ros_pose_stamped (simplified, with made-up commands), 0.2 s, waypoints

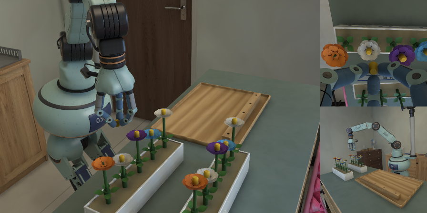R 452 -387 270, 0 1 -100, 51 86 0, 10, tips 0 -16 146, 13 7 146, -8 5 144. Base. Camera 918 -985 699, -44 77 -46, 87 48 -3
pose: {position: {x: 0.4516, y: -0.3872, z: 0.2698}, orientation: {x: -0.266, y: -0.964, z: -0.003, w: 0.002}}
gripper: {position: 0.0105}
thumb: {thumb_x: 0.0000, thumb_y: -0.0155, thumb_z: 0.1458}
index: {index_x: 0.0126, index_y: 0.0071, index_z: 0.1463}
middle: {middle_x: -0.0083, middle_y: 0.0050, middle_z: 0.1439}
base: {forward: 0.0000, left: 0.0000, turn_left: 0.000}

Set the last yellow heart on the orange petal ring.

pose: {position: {x: 0.4592, y: -0.4375, z: 0.2638}, orientation: {x: -0.267, y: -0.964, z: 0.000, w: 0.001}}
gripper: {position: 0.0000}
thumb: {thumb_x: 0.0000, thumb_y: -0.0127, thumb_z: 0.1446}
index: {index_x: 0.0096, index_y: 0.0022, index_z: 0.1442}
middle: {middle_x: -0.0084, middle_y: 0.0050, middle_z: 0.1439}
base: {forward: -0.0001, left: 0.0001, turn_left: 0.000}
